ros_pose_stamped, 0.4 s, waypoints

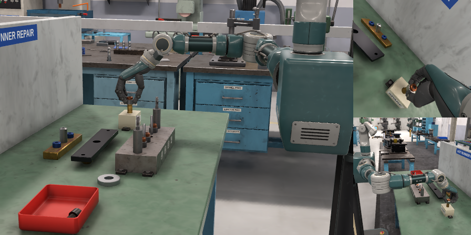R 590 -415 95, 2 -1 -100, 97 25 2, 18, tips 16 31 123, 21 64 125, 4 65 125, -12 60 122, -28 63 109. Base. Camera 172 1201 450, 15 -96 -24, -99 -16 2
pose: {position: {x: 0.5899, y: -0.4149, z: 0.0954}, orientation: {x: 0.614, y: 0.789, z: 0.003, w: 0.013}}
gripper: {position: 0.0182}
thumb: {thumb_x: 0.0157, thumb_y: 0.0312, thumb_z: 0.1231}
index: {index_x: 0.0207, index_y: 0.0638, index_z: 0.1245}
middle: {middle_x: 0.0041, middle_y: 0.0651, middle_z: 0.1252}
ring: {ring_x: -0.0125, ring_y: 0.0604, ring_z: 0.1217}
little: {little_x: -0.0276, little_y: 0.0627, little_z: 0.1092}
base: {forward: 0.0000, left: 0.0000, turn_left: 0.000}

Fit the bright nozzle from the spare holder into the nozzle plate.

pose: {position: {x: 0.5833, y: -0.3976, z: 0.1579}, orientation: {x: 0.614, y: 0.789, z: 0.003, w: 0.013}}
gripper: {position: 0.0025}
thumb: {thumb_x: 0.0155, thumb_y: 0.0486, thumb_z: 0.1181}
index: {index_x: 0.0208, index_y: 0.0548, index_z: 0.1225}
middle: {middle_x: 0.0047, middle_y: 0.0570, middle_z: 0.1227}
ring: {ring_x: -0.0125, ring_y: 0.0613, ring_z: 0.1217}
little: {little_x: -0.0276, little_y: 0.0617, little_z: 0.1092}
